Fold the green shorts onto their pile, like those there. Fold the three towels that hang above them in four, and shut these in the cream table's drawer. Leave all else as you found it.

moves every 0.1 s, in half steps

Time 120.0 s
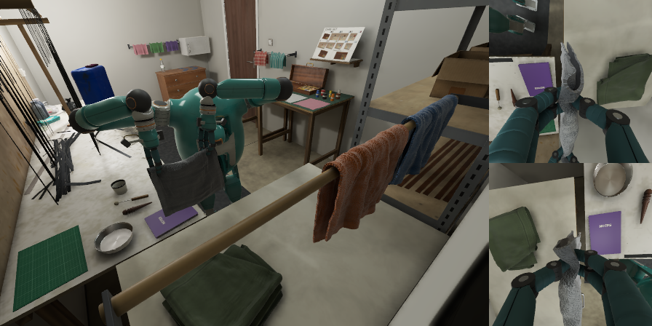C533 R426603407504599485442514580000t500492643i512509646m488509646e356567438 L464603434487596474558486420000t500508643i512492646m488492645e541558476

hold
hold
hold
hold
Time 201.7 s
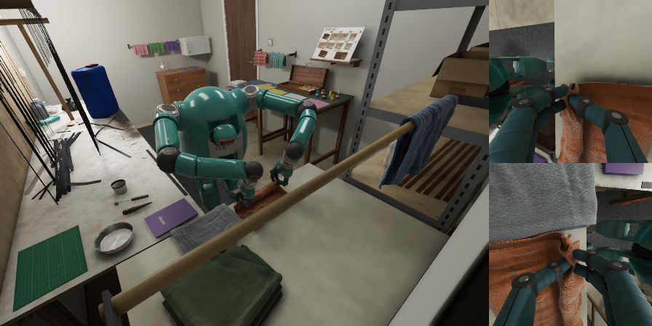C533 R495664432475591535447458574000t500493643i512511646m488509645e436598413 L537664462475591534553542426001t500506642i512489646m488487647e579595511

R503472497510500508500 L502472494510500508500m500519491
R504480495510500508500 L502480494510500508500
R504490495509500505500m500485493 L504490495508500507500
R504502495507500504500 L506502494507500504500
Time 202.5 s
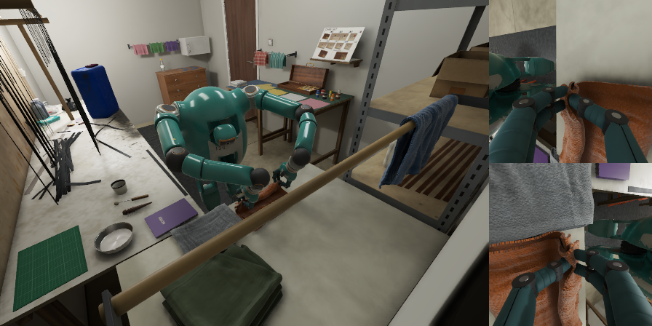C533 R497664429470585542450448569000t500493643i512511646m488510645e442600416 L539665459470586542550552431001t500506642i512489646m488487647e575597506

R512524483495500496500 L512522483496500499500
R513522479493500496500 L513522481493500496500
R513520481491498495500 L513520481492500493500
R511518485488498492500 L514520484488498492500
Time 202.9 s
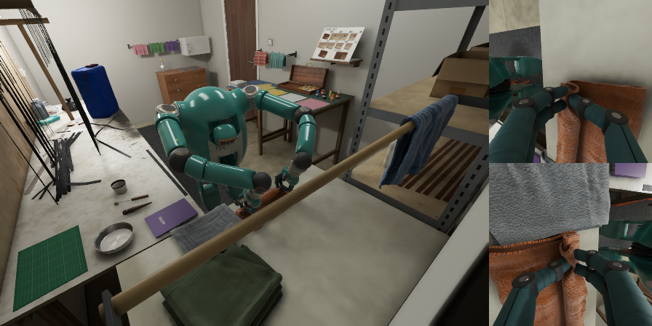C533 R500669425473589537448454572000t500493643i512511646m488510645e444601417 L542669455473589538552546428001t500506642i512489646m488487647e573599504

R510518489483500488500 L511518487483500488500
R506516489478502484500 L507516492478500482500
R504512493478500484500 L504512495478500484500
R503508497484500486500t500518490 L501508496481500487500
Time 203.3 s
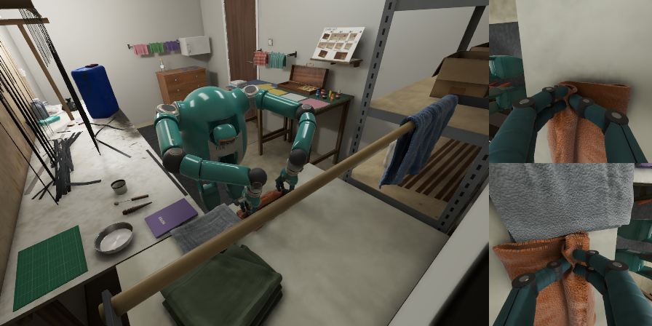C533 R502672423482596524444470577000t500492643i512511646m488509645e440600415 L544672453483596524556530423001t500507643i512489646m488487647e576597508

R503508499489500490500 L501506498488500492500
R501506498493500496500 L503504499493500496500
R501504498496500499500 L503504499497500497500
hold
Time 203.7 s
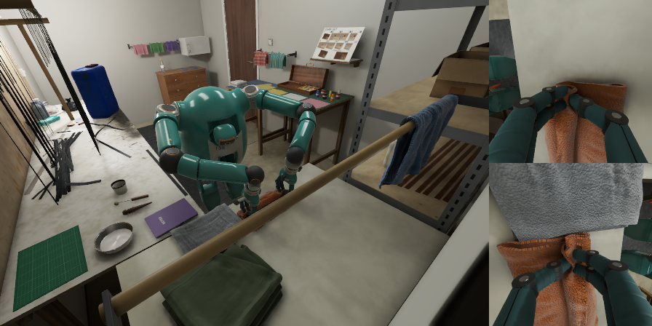C533 R502673423486597519443476579000t500492643i512510645m488509645e437599414 L544673453486597519557524421001t500507643i512489646m488488647e578597510

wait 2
R498502499 L500502500
R497502501502500501500 L499502502502500501500
R496502505 L496502507
R492502510503500503500 L492502512503500503500
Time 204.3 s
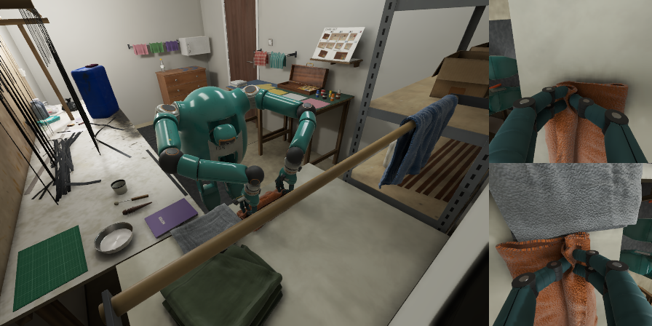C533 R502673423486597520443475579000t500492643i512510645m488509645e437599414 L544673454486597520557524421001t500507643i512489646m488488646e578597510

R489502515505500504500 L489500515505500504500
R486502518505500504500 L487500519507500504500
R486500518505500504500 L487502519507500504500
R486502518505500504500 L485502520
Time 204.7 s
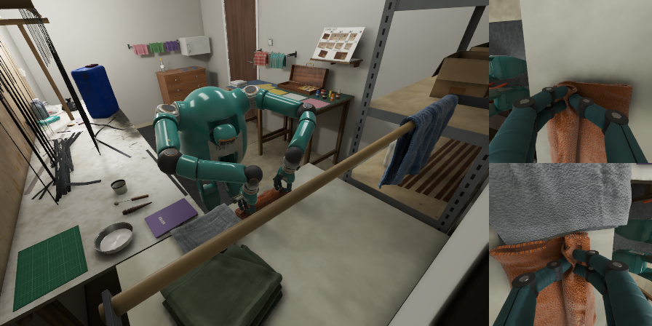C533 R499672427483596523444472578000t500492643i512510645m488509645e436600414 L541673457483596523556529422001t500507643i512489646m488488646e578597510

R485502520 L485502520
R484502522 L484502522
R484504524498500499500 L484504524500500500500
R484506524 L484506524498500499500
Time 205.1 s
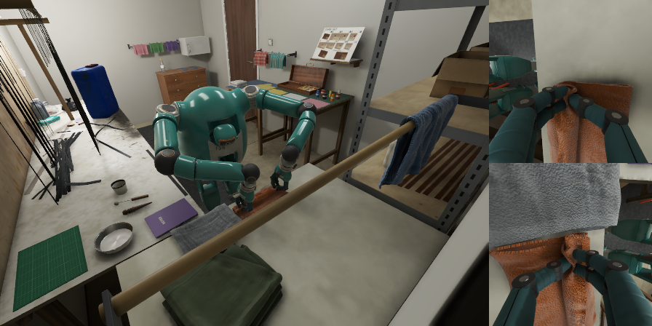C533 R496673431483596523444471578000t500492643i512510645m488509645e433600413 L538673461483596523556529422001t500507643i512489646m488488646e580597513

R485506520499500497500 L487506521499500497500
R487506519 L488506517499500497500
R489506513 L489506513
R493506508499500502500 L492506510
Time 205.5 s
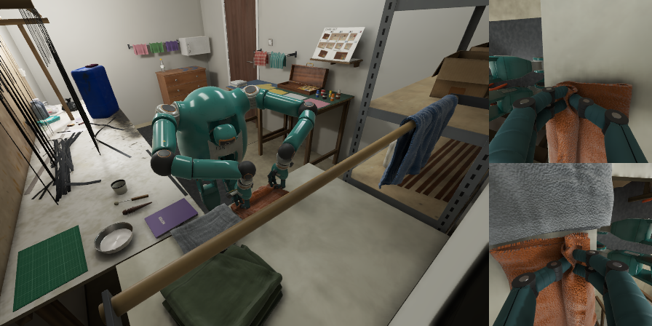C533 R494673435485596523444473578000t500492643i512510645m488509645e430600412 L535673465484596522556527422001t500507643i512489646m488488646e581597515

R494506504
L499504504
hold
R497504501
hold
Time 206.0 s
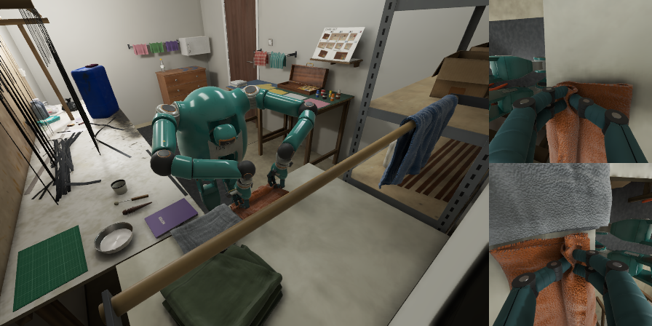C533 R493673435484596522444473578000t500492643i512510645m488509645e430600412 L535673465484596522556527422001t500507643i512489646m488488646e581597515

R501504498 L503504499
R504504493 L506504494
R509504486 L513504487
R514504477 L518504478
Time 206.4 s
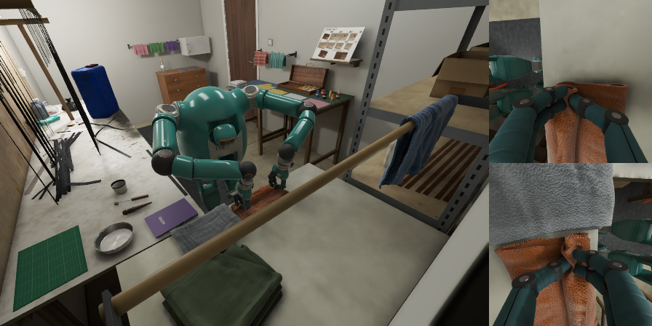C533 R494673433484596522444472578000t500492643i512510645m488509645e431600412 L536673464484596522556527422001t500507643i512489646m488488646e580597514

R520504471 L522504471
R524504466 L524504466
R524504466 L524504466
R521504467 L523504470
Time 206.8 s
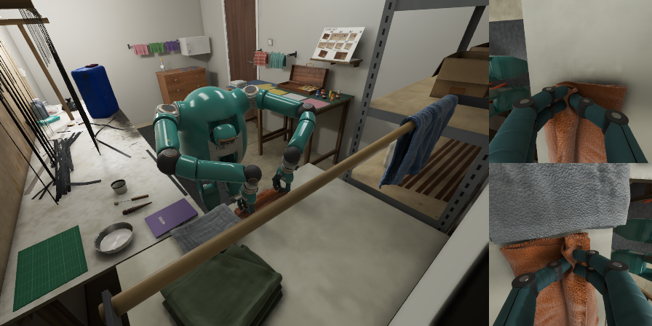C533 R499673427484596522444472578000t500492643i512510645m488509645e435600413 L541673457484596522556528422001t500507643i512489646m488488646e578597511

R520504471 L522504471
R517504474 L521504475
R516504478 L516504478
R513504481 L515504480
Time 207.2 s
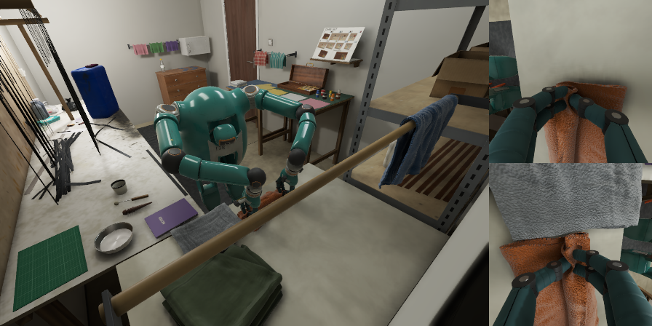C533 R503673422484596522444473578000t500492643i512510645m488509645e439600415 L545673452484596522556528422001t500507643i512489646m488488646e577598508

R511504485 L512504483
R508506488 L508504488
R506504489 L507502492
R504504493 L506502494
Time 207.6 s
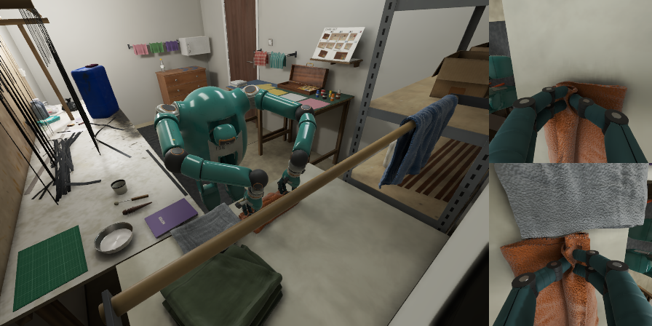C533 R504673419484596522444473578000t500492643i512510645m488509645e441600416 L546673450484596522556527422001t500507643i512489646m488488646e575598507

R501500496505500504500 L503498497504500501500
R500494500510500508500 L500492500509500505500
R499486504512500508500 L499484502512500508500
R496480507512500508500 L496480505512500508500
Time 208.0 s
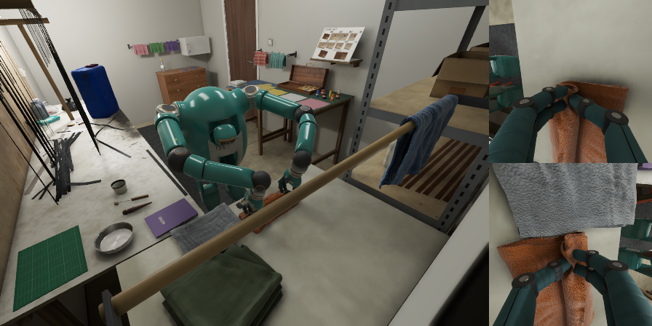C533 R504671420480594529445465576000t500492643i512510645m488509645e444600417 L546671450480594528555535424001t500507643i512489646m488488647e574598505

R493482508510500508500 L494482506510500508500
R494490511508500507500 L493490508508500507500
R494496513507500504500 L492498512506500506500
R491500514505500504500 L491502514505500504500
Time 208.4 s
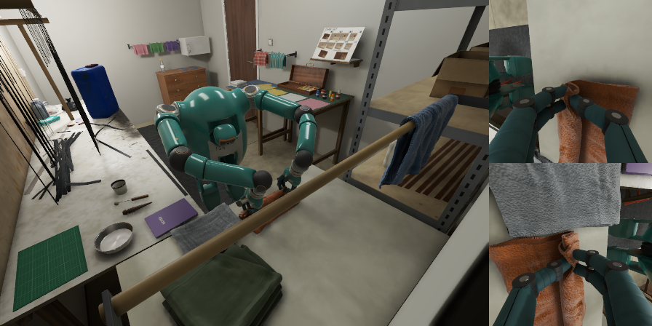C533 R502669422476591534447459574000t500493643i512511646m488509645e445600417 L544669453476591533553541426001t500506643i512489646m488487647e573598504

R487502515503500503500 L489502515506500502500
R486502516504500501500 L486502516
R487502519504500501500 L485502520503500503500
R485502520503500503500 L484502522503500503500
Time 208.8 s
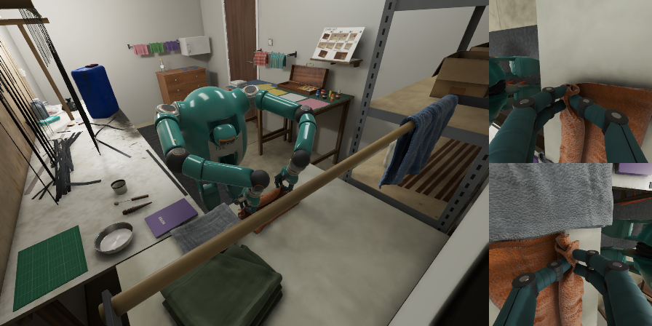C533 R500669426474590536447456573000t500493643i512511646m488509645e442601416 L541669457474590536552544427001t500506643i512489646m488487647e575598506

R484504524503500503500 L484504522503498503500
R484504524503500503500 L484504522
R485504520504500501500 L484504522503500503500
R488504517 L487504519
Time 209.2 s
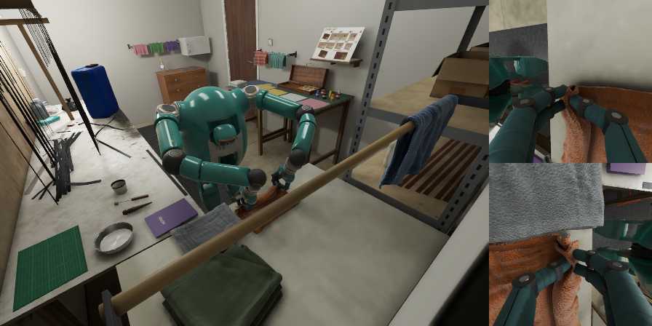C533 R496669431473589538448454572000t500493643i512511646m488509645e439601415 L538669461473589537552546428001t500506642i512489646m488487647e576599508

R492504512502500501500 L490504511
R495502509 L494502506502500501500
hold
hold
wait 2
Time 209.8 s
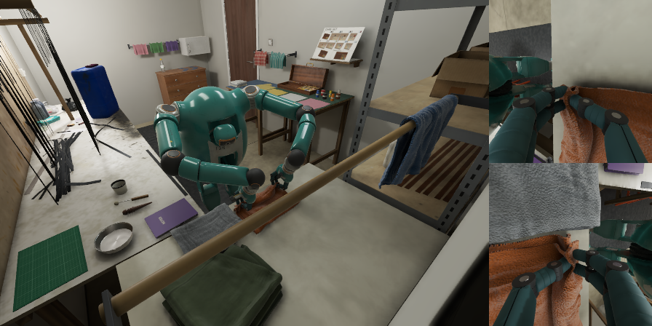C533 R495670432473588538448453572000t500493643i512511646m488509645e438602415 L537670463472588538552547429001t500506642i512489646m488487647e577599509

R499498502 L499498502498500499500
R497494501498500499500 L499494504
R496486505496500499500 L496486505497500497500
R495482509495500496500 L493480508495500496500
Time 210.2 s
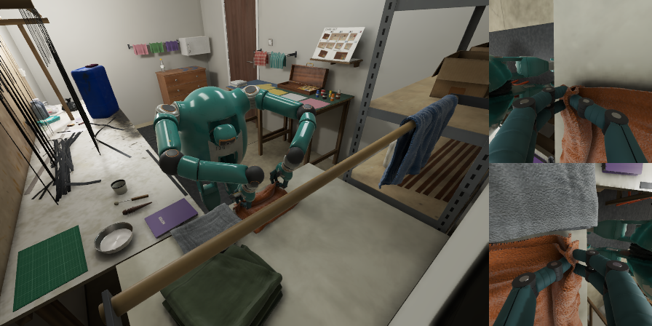C533 R494668433474589536448455573000t500493643i512511646m488509645e437601414 L536668463474589536552545428001t500506642i512489646m488487647e578598510

R492476512494500494500 L490478511493500496500
R489474515492500493500 L489476515492500493500
R487478519492500493500 L487478519492500493500
R485484520491500495500 L485482520491500495500
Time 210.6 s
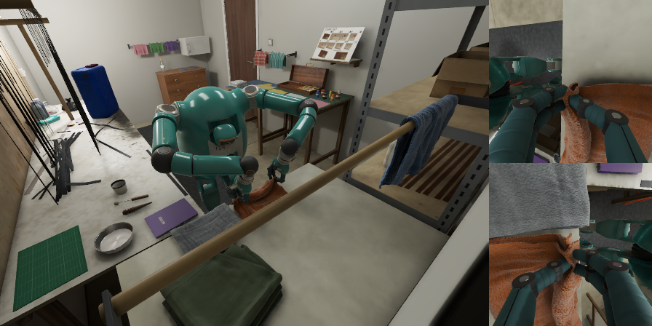C533 R492663437478593531446462575000t500493643i512511646m488509645e432597412 L534663467478593531554538425001t500506643i512489646m488487647e580594514

R484490524491500495500 L484490524491500495500
R483496526492500493500 L480496527492500493500e511482518
R477500530492500493500 L477500532492500493500
R474502536493500496500 L474500536493500496500
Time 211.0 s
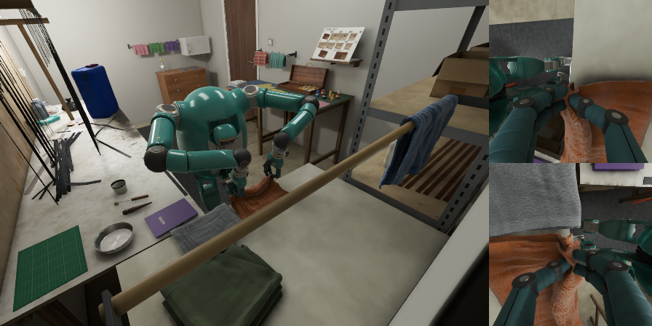C533 R488662442483595524444470577000t500492643i512510645m488509645e426595411 L530662473483596524556530423001t500507643i512489646m488488647e583591517

R474502536493500496500 L476504534493500496500
R479504531494500494500 L479506531493500496500
R484506522493500496500 L482506522493500496500
R489510515495500496500 L489510515495500496500t500482490
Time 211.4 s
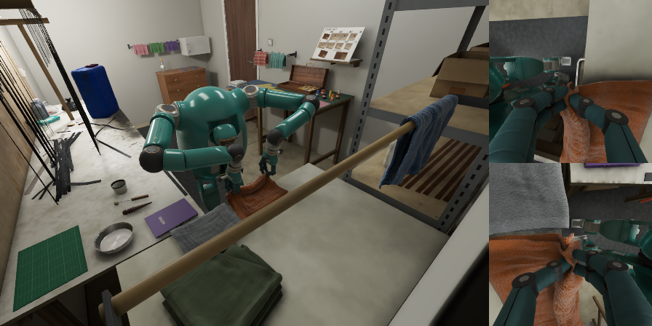C533 R483663448486597519443476579000t500492643i512510645m488509645e423595410 L525663479486597519557524421001t500507643i512489646m488488647e584590520

R492518510495500496500 L492518512495500496500
R495526509495500496500 L492526510497500497500
R495532509497500497500 L493532508497500497500
R496534507497500497500 L496536507495500496500
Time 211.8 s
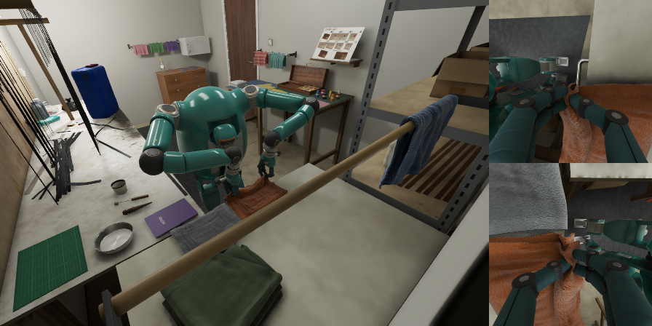C533 R482669450489598516443480580000t500492643i512510645m488509645e422597410 L524669481489598516558520421001t500507643i512489646m488488646e584593520

R496532505496500499500 L497534503
R499528504496500499500 L499526502496500499500
R499522502 L499520502
R498514499 L499512502i500518492
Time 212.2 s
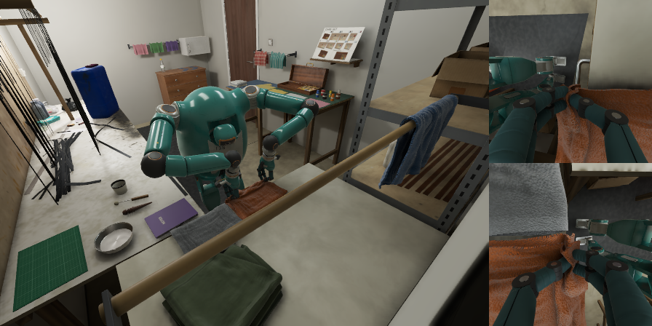C533 R482675451489598514443482580000t500492643i512510645m488509645e422601411 L524675481489598514558518420001t500507643i512489646m488488646e584597521

L500506500
hold
hold
hold
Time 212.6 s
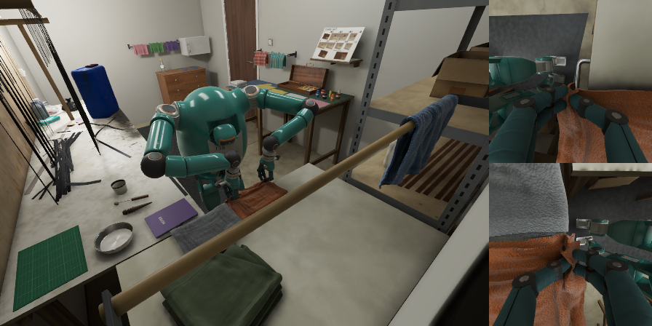C533 R482675451489598514443482580000t500492643i512510645m488509645e422601411 L524675481489598514558518420001t500507643i512489646m488488646e584597521

hold
hold
hold
hold
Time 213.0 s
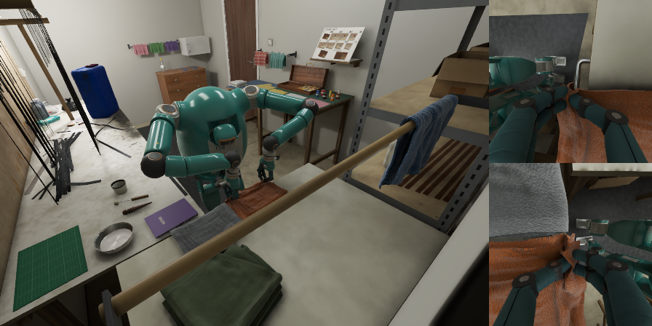C533 R482675451489598514443482580000t500492643i512510645m488509645e422601411 L524675481489598514558518420001t500507643i512489646m488488646e584597521

hold
hold
hold
hold
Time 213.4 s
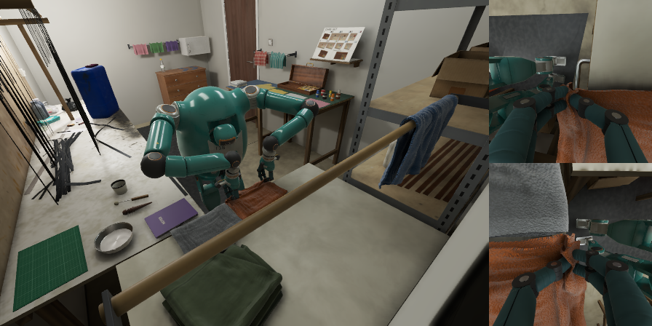C533 R482675451489598514443482580000t500492643i512510645m488509645e422601411 L524675481489598514558518420001t500507643i512489646m488488646e584597521

hold
hold
hold
R503500499498500499500 L501500498499500497500
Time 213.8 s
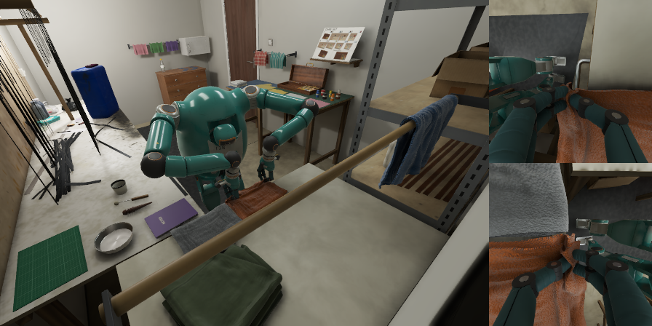C533 R482675451489598514443482580000t500492643i512510645m488509645e422601411 L524675481490598514558518420001t500507643i512489646m488488646e584597521

R503500497 L504500495
R504500493499500497500 L505500491498500499500
R508498488497500497500 L508498488498500499500
R512498483497500497500 L511498485497500497500
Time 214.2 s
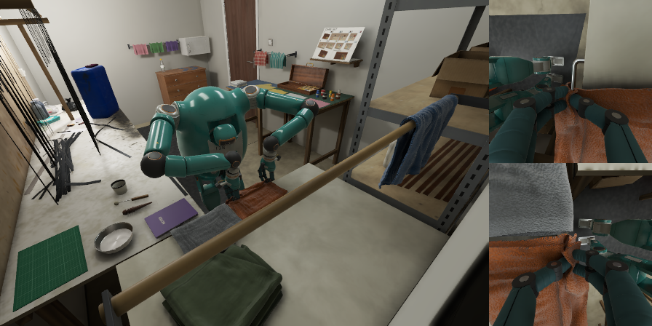C533 R483675449491599512442485580000t500492643i512510645m488509645e422601411 L525675479491599513558516420001t500507643i512490646m488488646e584597520

R514498482495500496500 L514498482495500496500
R515500480495500496500 L515500480495500496500
R516500476495500496500 L516500478495500496500
R517502474495500496500e507490498 L516500478495500496500
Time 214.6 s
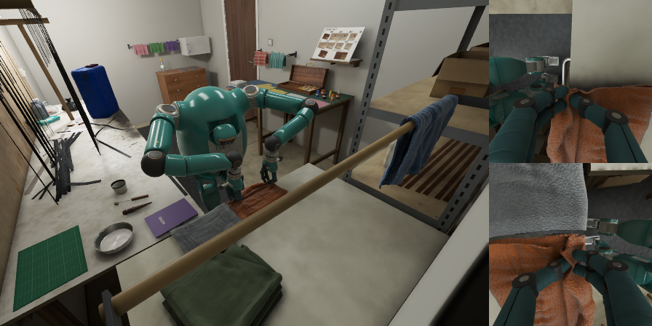C533 R486674445494599509442489581000t500492643i512510645m488509645e422600411 L528674475493599509558511420001t500507643i512490646m488488646e584596520

R516504476494500498500 L518502478495500496500
R516504478496500499500i500484493 L518504478
R516502478496500499500 L518502478497500497500
R516504476497500497500 L516502478
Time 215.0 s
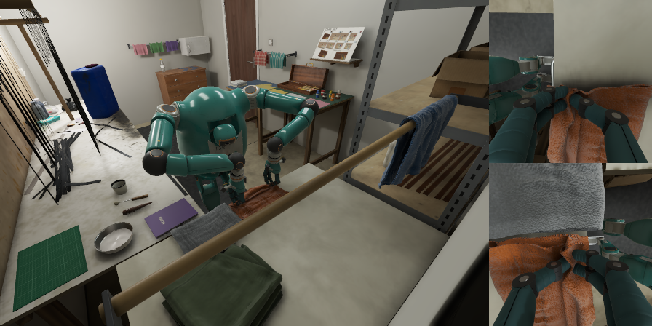C533 R490674440495600507442492581000t500492643i512510645m488509645e424598411 L532674470495600507558508419001t500507643i512490646m488488646e584596519

R516504476497500497500 L516504476497500497500e496492492
R514504475496500499500 L518504477
R516502476496500499500 L518502478497500497500
R516504478496500499500 L515504480
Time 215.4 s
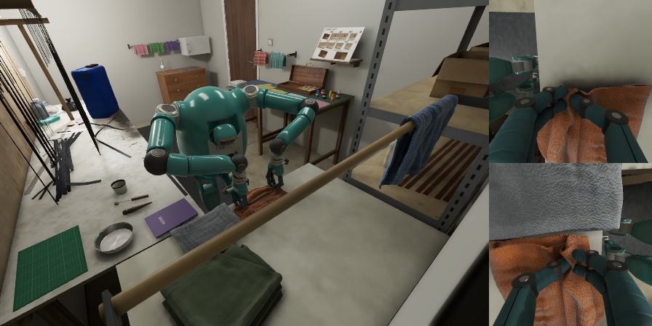C533 R493674435496600505442494581000t500492643i512510645m488509645e425598411 L535674465497600505558506419001t500507643i512490646m488488646e583594518

R516504478497500497500 L516502478496500499500
R513504481 L514504482
R509504484498500499500 L511504485499500497500
R508504488498500499500 L508504490499500497500
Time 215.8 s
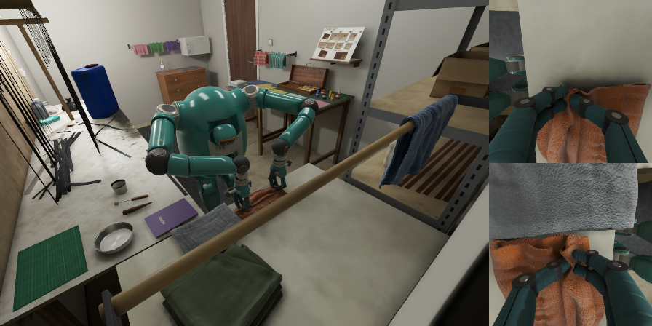C533 R496674431498600503442496581000t500492643i512510645m488509645e427598411 L538674461498600503558504419001t500507643i512490646m488488646e582594517

R504504493498500499500 L504504493
R503504497
hold
hold
hold
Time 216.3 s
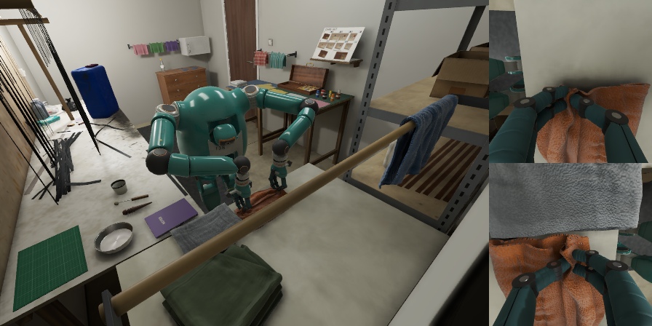C533 R496674431498600503442496581000t500492643i512510645m488509645e427598411 L538674461498600503558503419001t500507643i512490646m488488646e582594517

R492504510498500499500 L494504511
R486504518 L487504521498500499500
R484504522499500497500 L484504524
R484504522499500497500 L484504522499500497500
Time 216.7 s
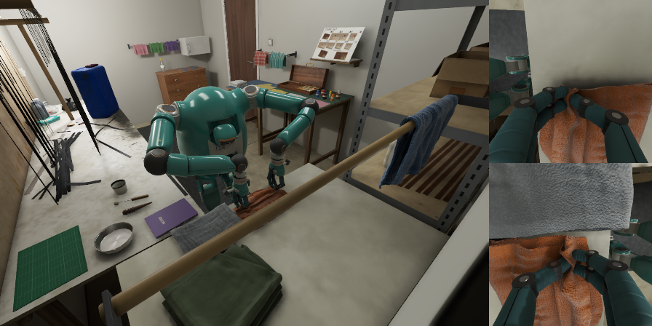C533 R494674434499600502442498581000t500492643i512510645m488509645e425598411 L536674464499600501558502419001t500507643i512490646m488488646e583594518

R487502519 L487504519
R489502513498500499500 L489504515498500499500
R492502510 L492504512498500499500
R496502507498500499500t500517491i500485494m500487494 L494504511t500484491i500516493m500516493
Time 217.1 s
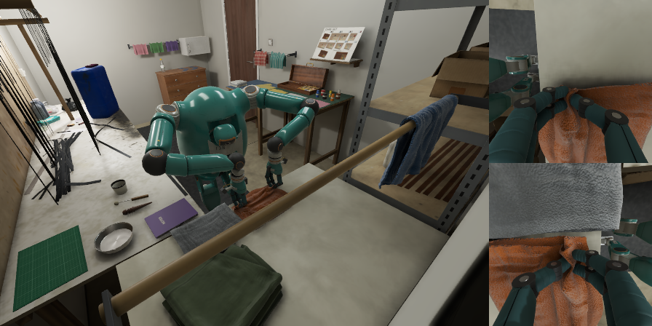C533 R492674437500600500442500581000t500492643i512510645m488509645e424598411 L534674466500600500558500419001t500507643i512490646m488489646e583594519

Rt500514493i500487495m500489496 Lt500487494i500513495m500513495
R500504500t500513494i500488496m500490496 L499506504t500489495i500511495m500512495
R500504500t500509496i500492497m500493497 Lt500493497i500508497m500509497
R499504502t500499500i500500499m500501500 L497506503t500502500i500500499m500501499
Rt500493502i500505501m500506502 L496506505t500508502i500496500m500497500
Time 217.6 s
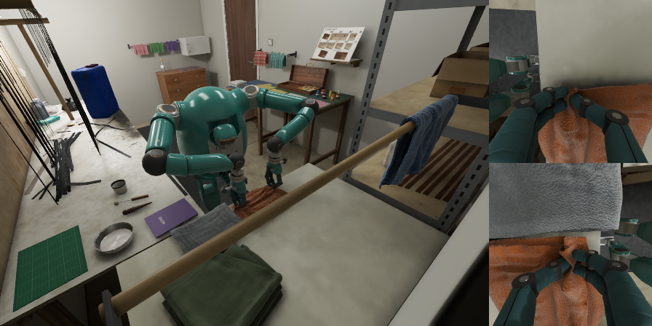C533 R492675437500600500442500581002t500491644i512510646m488509645e424598411 L534674467500600500559500419003t500508643i512489646m488488646e583595519

R497504503t500491502i500506501m500507501 Lt500509502i500495500m500496500
R496504505t500490501i500508501m500509501 L496506507t500511502i500492501m500493501
R496504505t500492501i500507501m500508501 L496504507t500509501i500492501m500493501
R496502505t500491501i500509501m500510501 L496502507t500510501i500491501m500491501
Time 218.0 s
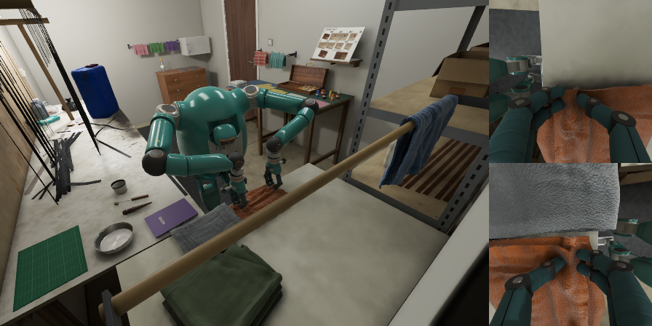C533 R491675438500600500442500581018t500481645i512517646m488517646e424599411 L533675468500600500558500419019t500519645i512483647m488483646e583595519

R496502505t500491501i500509501m500510501 L496502507t500509500i500492500m500491500
R496502505t500491500i500509500m500509500 L496504507t500508500i500496500m500491500
R494504506t500491500i500509500m500509500 L496504507t500508500i500497500m500491500
R494504506m500507500 L496502507m500492500
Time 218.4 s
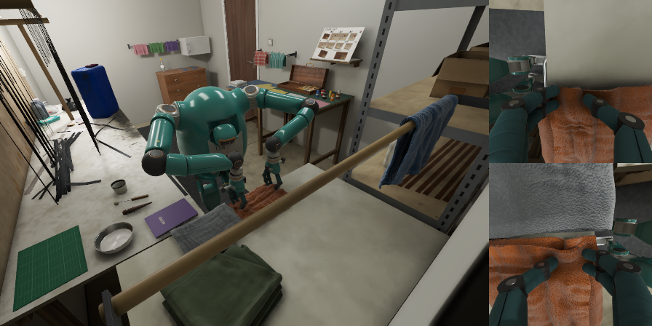C533 R490675439500600500442500581036t500472646i512525646m488526646e423599411 L532675469500600500559500419035t500528645i512477647m488475646e584595520

R496502505t500493500i500508500m500508500 L496502507t500506500i500496500m500492501
R497502503 Li500495500
R497502503t500496499i500505500 L499502504t500504500i500494500m500494501
Rt500504499i500498500m500498500 L499500502t500502500i500500499m500497500
